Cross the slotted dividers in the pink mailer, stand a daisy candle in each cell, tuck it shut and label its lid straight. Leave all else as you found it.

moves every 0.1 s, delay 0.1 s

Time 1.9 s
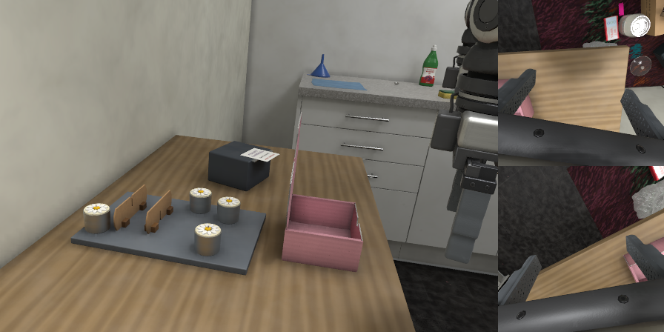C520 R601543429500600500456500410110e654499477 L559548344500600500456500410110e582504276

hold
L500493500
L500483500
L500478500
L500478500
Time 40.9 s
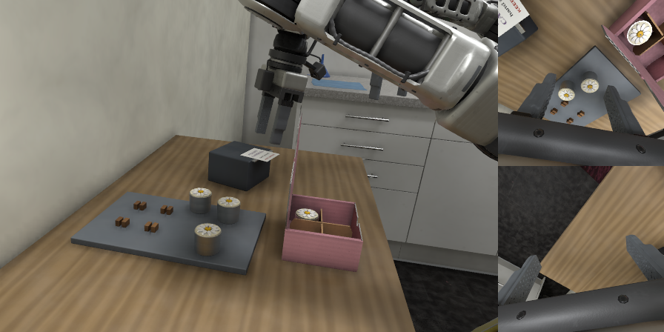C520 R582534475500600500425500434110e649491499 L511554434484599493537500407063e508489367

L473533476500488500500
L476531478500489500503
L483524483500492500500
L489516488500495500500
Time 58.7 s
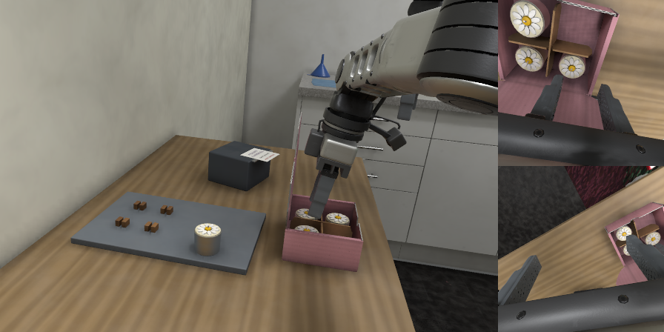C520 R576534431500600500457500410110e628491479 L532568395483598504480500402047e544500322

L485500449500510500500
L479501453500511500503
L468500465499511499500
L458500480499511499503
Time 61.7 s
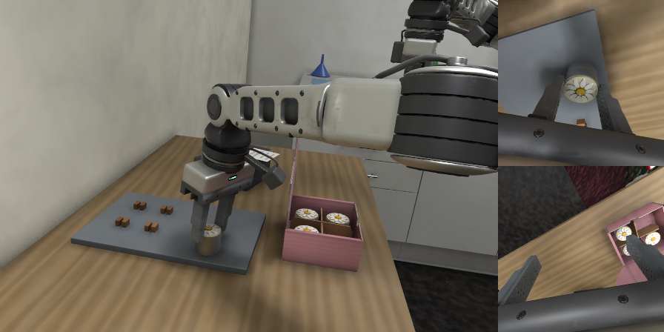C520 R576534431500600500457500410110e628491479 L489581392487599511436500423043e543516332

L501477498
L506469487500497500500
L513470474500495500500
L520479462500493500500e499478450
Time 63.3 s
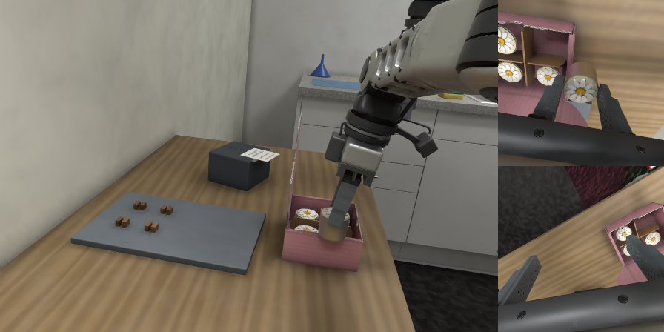C520 R576534431500600500457500410110e628491479 L539567387483598504476499403043e545497315

L514500522501496499500
L507500511501498499500
hold
hold
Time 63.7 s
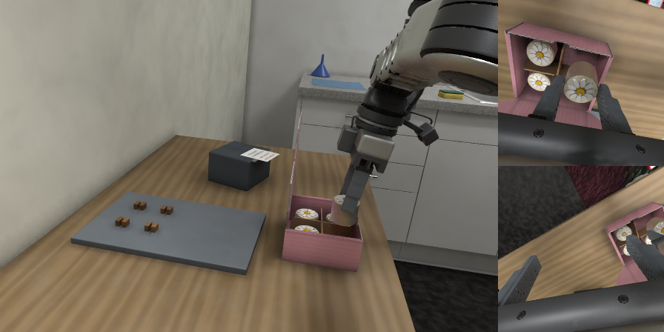C520 R576534431500600500457500410110e628491479 L545567398483599503483500401043e545497327

hold
L500509500
L500519501
L501525501
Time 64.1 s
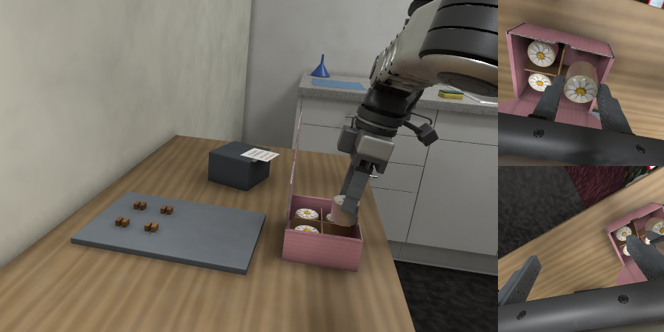C520 R576534431500600500457500410110e628491479 L545568398483599503483500401043e545498327

L500525500
L500522499e499507504
L500518499
L500514500
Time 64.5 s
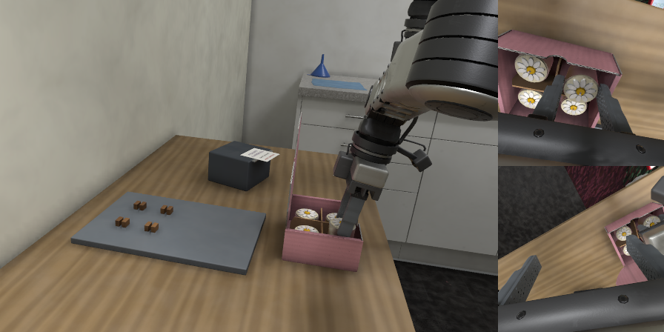C520 R576534431500600500457500410110e628491479 L545579398483599503483500401043e544502329

L500512500
L500507500
L500502500
hold
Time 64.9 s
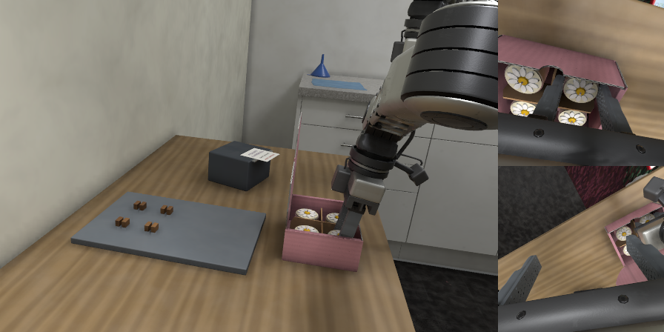C520 R576534431500600500457500410110e628491479 L545584398483599503483500401043e543505330

hold
L500501500500500500503
hold
R498500501500502500496 L501495500
R493502502500506500500 L502485499
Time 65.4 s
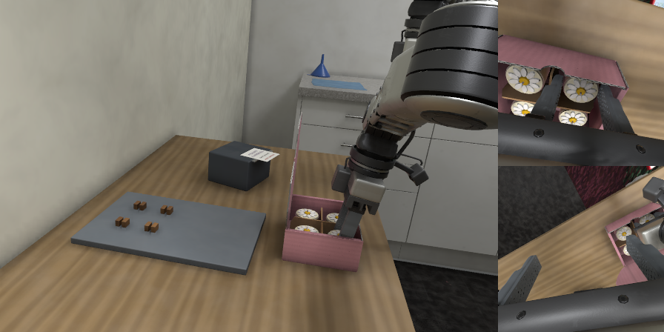C520 R576534431500600500456500410110e628491479 L545584398483599502483500401046e543505330

R488503504499510500489 L503476500
R483504506499514499500 L504471500
R479505508499517499491 L502470499500498500500
R478505508499518500500 L499471496500495499500
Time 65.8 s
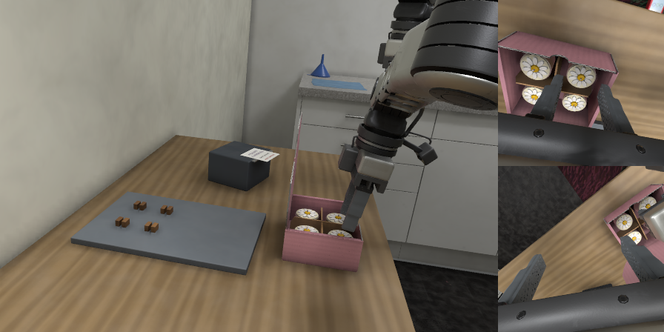C520 R569535433501600499441499419088e626491478 L547573398483599503484500401046e544500328

R478505508498518500492 L496476493501491498497
R479504507498518500500 L494483492502486498500
R479504506499519499491 L493489491502482497500
R479505506499519499500 L491489491502481497500
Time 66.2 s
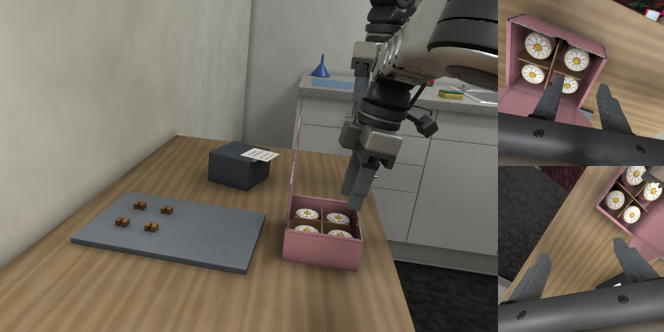C520 R560537436501600496421498438071e621492475 L545564395485599502500502400043e545496324

R480505507499518500491 L490489491502482497500
R481504507499518500500 L490489490502482497500e502493490
R479504507499518500491 L489489490501482497497e502494489
R477505508498518500500 L488489490502482497500e501497489
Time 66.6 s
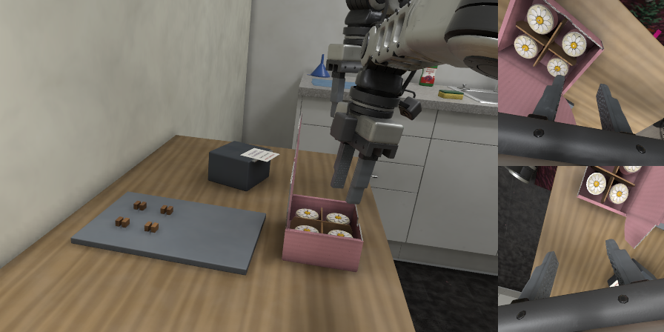C520 R551539438501600494407499463053e616493472 L541559391489599502528505404043e545494319

R474505508498518500492 L488490491502482497500
R473504508499518499500 L488489492502482497500
R474504507499518499491 L488490492502482497497
R477504505499519500500 L488491493502481497500
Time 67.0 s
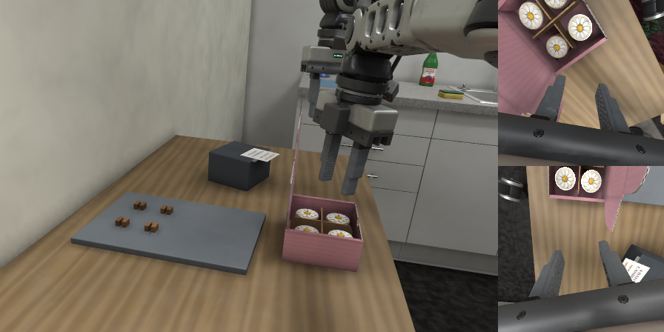C520 R539541441500600491401500490036e609495465 L536554387493600503554506416037e546493314

R480504502499517500494 L488492494502482497500
R481505497499515500500 L487491494502482497500
R483506491500510500500 L486491493501482497497
R488506486500504500500 L486492494501482497500
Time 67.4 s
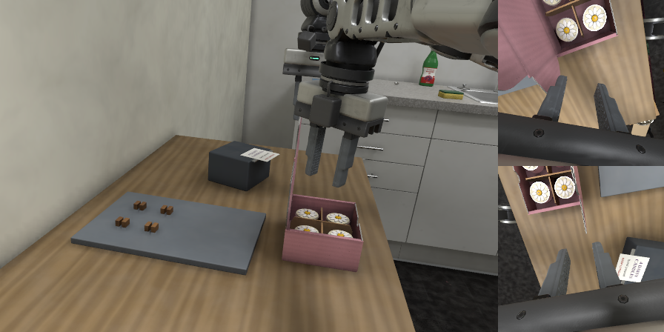C520 R531544440499599490401500515030e603498457 L530550383497600504575505434034e547492311

R493505487 L487492495502482497500
R497502493 L488493496502482497500
L490493497502482497500e502496497
L491494498502482498500
